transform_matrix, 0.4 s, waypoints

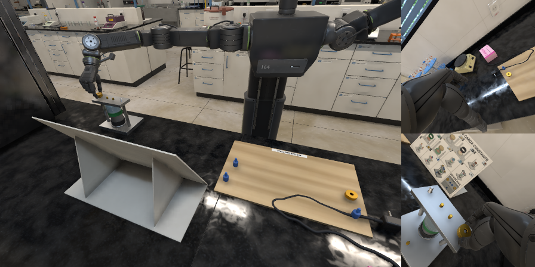R 256 -767 1060, 1 1 -100, 100 -2 1, 15, tips 10 18 105, 14 55 106, 5 38 58, -9 34 52, -18 34 47. L 443 290 1239, 0 0 -100, -100 0 0, 81, tips 13 10 103, 18 -89 104, 3 -90 105, -11 -90 102, -24 -88 86. Base. Camera 993 -233 1424, -79 -11 -60, -11 99 -5
right matrix: 0.020 1.000 0.009 0.256 1.000 -0.020 0.013 -0.767 0.013 0.009 -1.000 1.060; gripper: 0.015; thumb: 0.010 0.018 0.105; index: 0.014 0.055 0.106; middle: 0.005 0.038 0.058; ring: -0.009 0.034 0.052; little: -0.018 0.034 0.047
left matrix: 0.001 -1.000 -0.002 0.443 -1.000 -0.001 0.000 0.290 0.000 0.002 -1.000 1.239; gripper: 0.081; thumb: 0.013 0.010 0.103; index: 0.018 -0.089 0.104; middle: 0.003 -0.090 0.105; ring: -0.011 -0.090 0.102; little: -0.024 -0.088 0.086
base: 0.000 0.000 0.000

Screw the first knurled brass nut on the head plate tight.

right matrix: 0.021 1.000 0.000 0.256 1.000 -0.021 0.003 -0.767 0.003 0.000 -1.000 1.059; gripper: 0.022; thumb: 0.011 0.014 0.105; index: 0.015 0.059 0.106; ring: -0.009 0.034 0.051; little: -0.018 0.034 0.046
left matrix: 0.001 -1.000 -0.001 0.443 -1.000 -0.001 -0.001 0.290 0.001 0.001 -1.000 1.239
base: 0.000 0.001 0.001
